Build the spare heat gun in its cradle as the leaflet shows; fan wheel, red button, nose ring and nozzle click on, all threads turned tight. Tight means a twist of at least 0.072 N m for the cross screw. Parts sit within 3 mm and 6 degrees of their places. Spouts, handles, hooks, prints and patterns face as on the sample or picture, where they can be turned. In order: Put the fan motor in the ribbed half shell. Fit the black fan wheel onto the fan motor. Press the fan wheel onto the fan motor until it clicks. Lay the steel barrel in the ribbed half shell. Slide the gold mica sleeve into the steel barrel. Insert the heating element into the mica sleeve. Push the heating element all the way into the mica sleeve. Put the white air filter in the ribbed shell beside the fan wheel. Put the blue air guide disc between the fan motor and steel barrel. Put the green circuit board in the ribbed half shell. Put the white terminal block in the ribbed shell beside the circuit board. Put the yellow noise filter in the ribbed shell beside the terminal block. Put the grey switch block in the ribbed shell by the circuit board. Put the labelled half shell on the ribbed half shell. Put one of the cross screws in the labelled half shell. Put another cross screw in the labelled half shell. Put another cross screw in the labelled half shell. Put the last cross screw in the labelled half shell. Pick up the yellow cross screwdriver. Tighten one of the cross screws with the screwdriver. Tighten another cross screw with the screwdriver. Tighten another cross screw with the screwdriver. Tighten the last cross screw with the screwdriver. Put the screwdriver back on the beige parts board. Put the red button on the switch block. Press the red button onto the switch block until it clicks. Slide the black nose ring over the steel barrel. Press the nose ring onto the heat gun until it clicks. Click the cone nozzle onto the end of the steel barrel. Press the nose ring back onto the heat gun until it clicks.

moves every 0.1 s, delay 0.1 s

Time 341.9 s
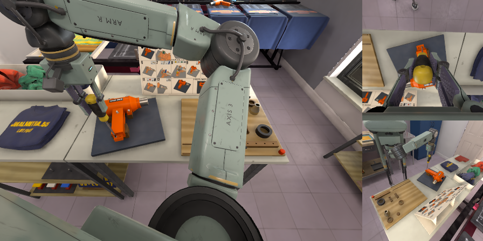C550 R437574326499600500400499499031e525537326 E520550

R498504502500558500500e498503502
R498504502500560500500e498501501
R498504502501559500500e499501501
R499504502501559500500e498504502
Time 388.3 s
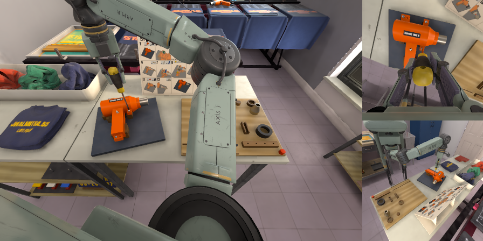C550 R441575363499600502590500544030e520545330 E520550

R499500498500443500500
R500499498500442500500
R500501498499443500500e501498499
R499500499500443500500
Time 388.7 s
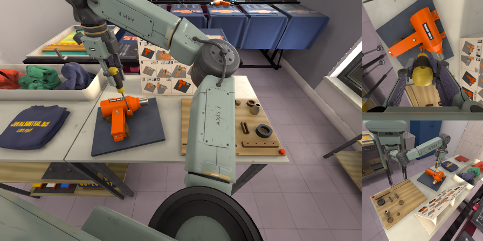C550 R441575362498600501515500599030e520546331 E520550

R500499498500442500500e500498499
R501500498500443500500e501499499
R502500499500442500500
R502500499500442500500e499498500
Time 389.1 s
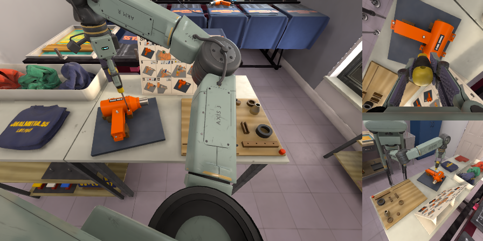C550 R441574362498600499444500583030e521545330 E520550

R501500499500442500500
R502499499500443500500e500497499
R502500500500445500500e501496498
R501500501500455500500
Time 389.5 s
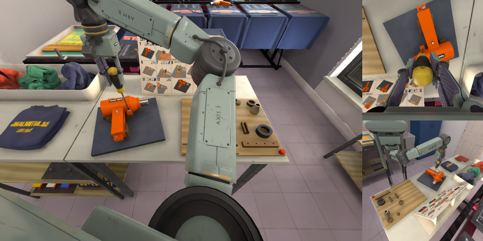C550 R442575361499600498400499500030e521545330 E520550

R501501500500467500500
R501503500500483500500
R500504500500494500500
R500505501
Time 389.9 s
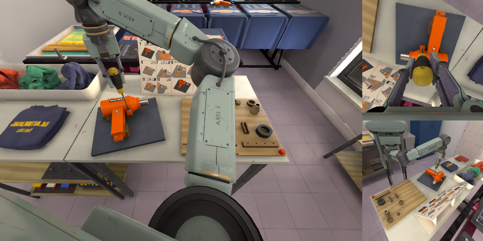C550 R442575361500600497409499459030e520546331 E520550

R500505501
R500505501
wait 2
R500505501501512500500
R499505501501525500500
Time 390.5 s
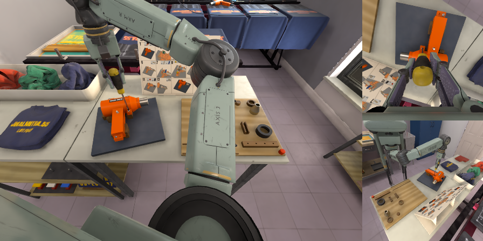C550 R442576361500600497409499459030e520547331 E520550

R499505501500539499500
R498505501500550499500
R498505501501554500500
R499505501501556500500
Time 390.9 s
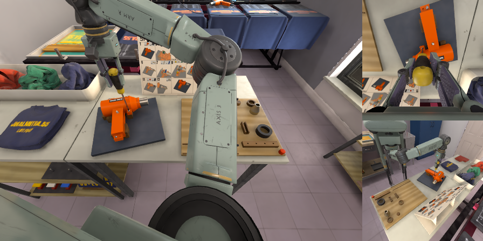C550 R441576361499600497401499511030e521544330 E520550

R499505502500555500500
R499506502500555500500e503485492
R499506502500557499500e502491495
R499506503500556499500e501499499
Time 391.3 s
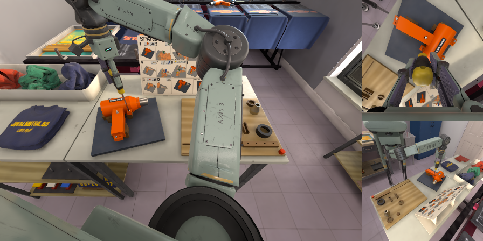C550 R441575362498600499441500581030e522538327 E520550

R499506503500557500500e501499500
R500506503500555500500e501503501
R500506502501545500500e501502501
R500506502500533500500
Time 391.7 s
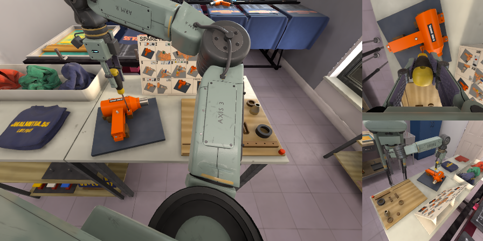C550 R440576362498600500517500599030e522537327 E520550

R500506502500519500500
hold
hold
R500503501500500500500
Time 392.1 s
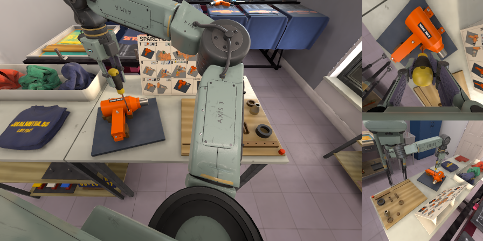C550 R440576363498600501544500590030e522536326 E520550

R500500501500496500500
R500491500501486500500
R500482500501474500500
R499476503501461500500
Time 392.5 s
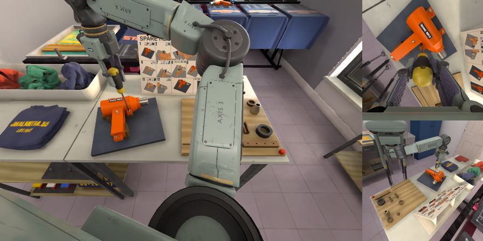C550 R440574362498600501536500593030e521536326 E520550

R497477508500452500500
R494485518500450500500
R492493526500449500500
R491499531500448500500
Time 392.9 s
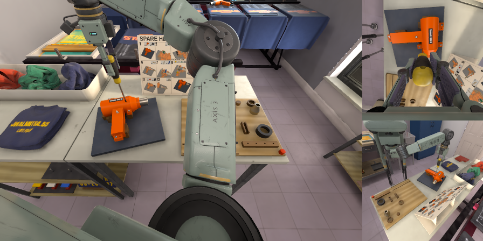C550 R439565366498600500471499596030e515537328 E520550

R491500532500448500500
R491502530501447500500
R492505527501447500500
R495511520501448500500
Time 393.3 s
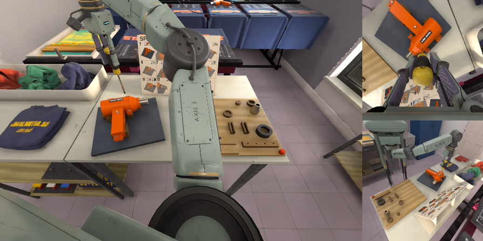C550 R435565380498600497412500547030e501541330 E520550

R498517512501449500500
R500517506501460500500
R501512502501474500500
R500505500500487500500
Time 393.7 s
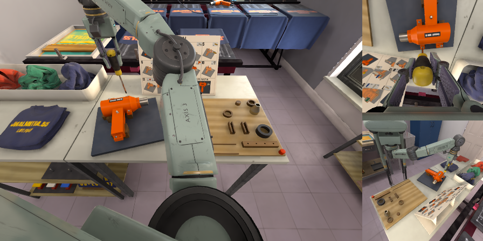C550 R434571386500600498402500479030e496545331 E520550

hold
hold
R500501500
hold
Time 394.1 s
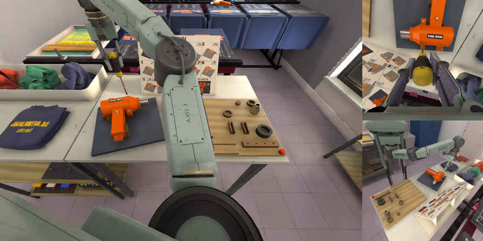C550 R434573386500600498405500467030e496545331 E520550

R500500499500499501500
R500501498
R500502498
R500504499
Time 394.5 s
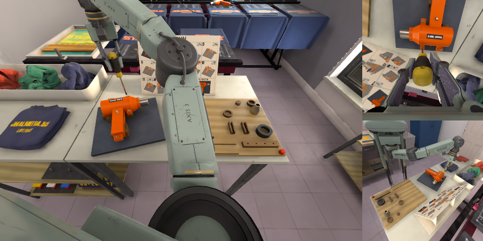C550 R434573385500600498406499467030e498546331 E520550

R500504500
R500503500
R500503500
R500504500
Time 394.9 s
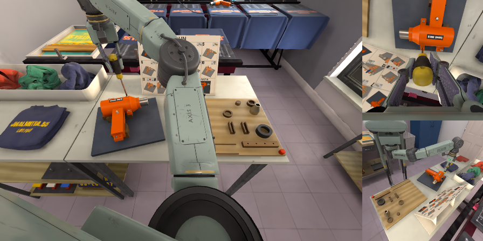C550 R434574385500600498406499467030e498547332 E520550

hold
hold
R499504500500511500500
R498504500500525500500
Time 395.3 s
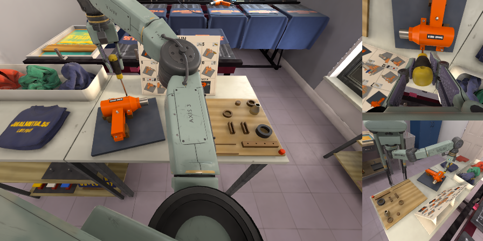C550 R434575385499600498406499467030e499547332 E520550

R498503500499539500500
R498503500499551500500
R498503500499555501500
R498503501499557501500
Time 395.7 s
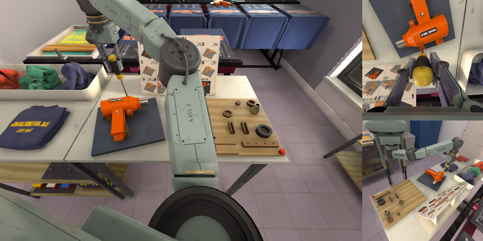C550 R433575385499600499402499521030e499546332 E520550

R498503501499557500500
R498503501499557500500
R499503501500556501500
R499503502499556501500
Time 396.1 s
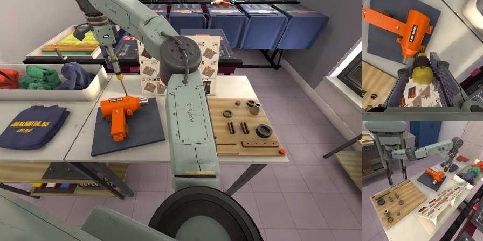C550 R433575386498600500451499587030e500545331 E520550

R499503502499556501500
R499503502499557500500
R500503502499557500500
R501503502500557501500
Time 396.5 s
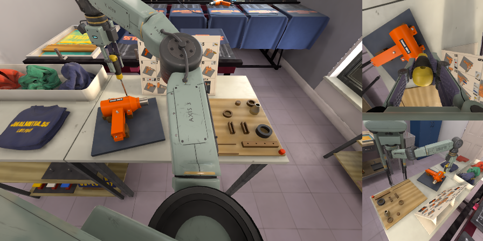C550 R433575386498600502532499595030e500543331 E520550

R501503501500557501500
R501503501499557500500
R501503501499556500500
R501503501499557500500
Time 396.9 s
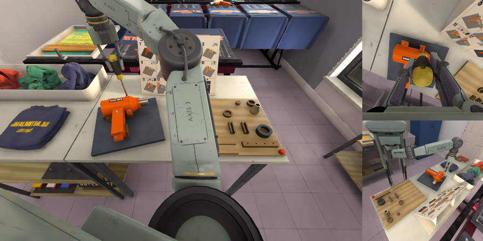C550 R433575387499600503587500548030e500541330 E520550

R502503500499556500500
R501503500500557500500
R501503499500558500500
R501503499499557500500
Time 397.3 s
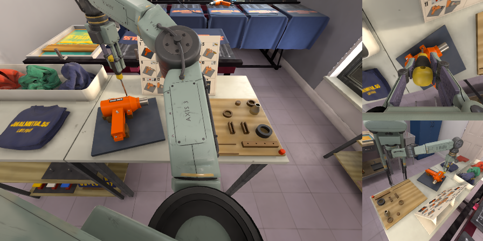C550 R434575387501600502590500457030e499539329 E520550

R501503499499557500500
R501503498499554500500
R500503498500545500500
R500503499500531500500
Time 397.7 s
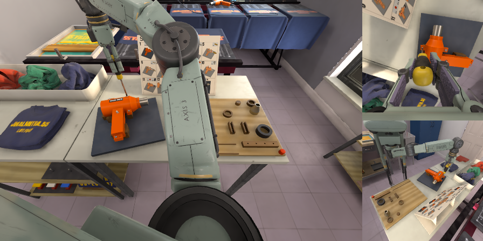C550 R435575386501600500528500404030e499537328 E520550

R500500500499514500500
R500497500499498500500
R500496500500484500500
R500495500500473500500
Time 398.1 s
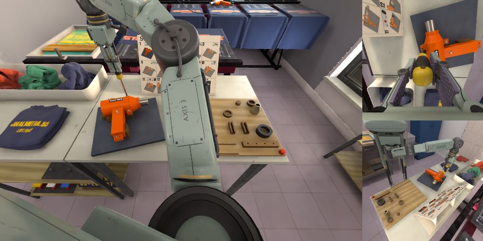C550 R435575386501600500504500400030e499536327 E520550

R499498501500460500500
R499500502500449500500
R499500502500445500500
R499499502500443500500
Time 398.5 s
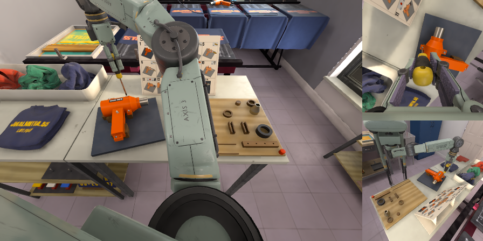C550 R434574386501600501558500418030e498538328 E520550

R498500501500443500500
R498500500501442500500
R498500500501442500500
R498499500500442500500
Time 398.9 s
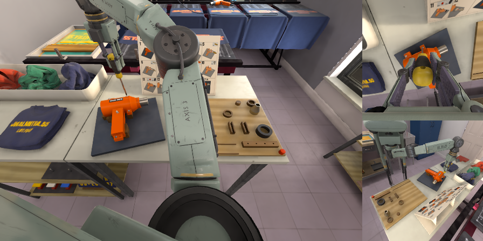C550 R434574387500600502600500490030e499540329 E520550

R498500499500443500500
R498500498500442500500
R499500498500443500500
R499500498500442500500
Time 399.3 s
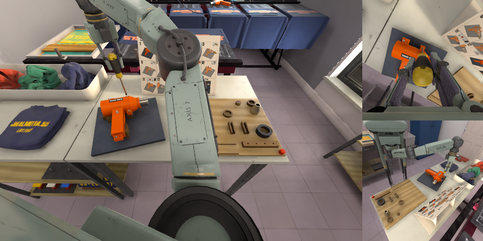C550 R433574387498600502572500570030e499541330 E520550

R500500499500443500500
R500500499500442500500
R500500498500443500500
R501500498500442500500
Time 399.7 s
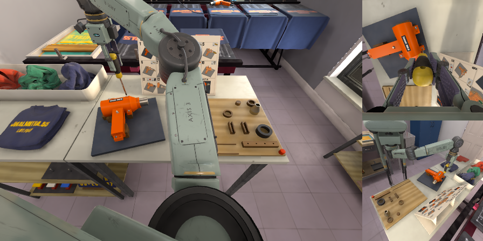C550 R433574386497600500494499600030e499543331 E520550

R501500498500442499500
R501500499501442500500
R501499499500443500500
R502499499500444500500
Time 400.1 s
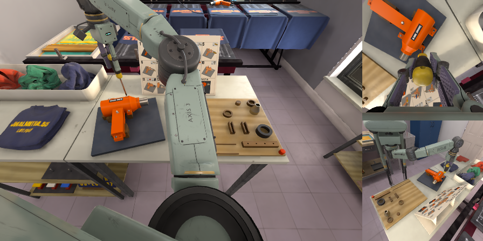C550 R433574385498600499426499568030e499545331 E520550

R501501499500455500500
R501502500500467500500
R501502500500483500500
R500503500500494500500
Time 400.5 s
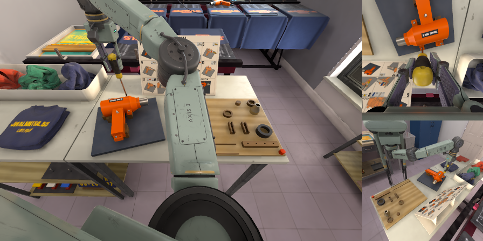C550 R434574385499600498400499495030e498546331 E520550

R500504500
R500504500500500500500
R500503500
hold
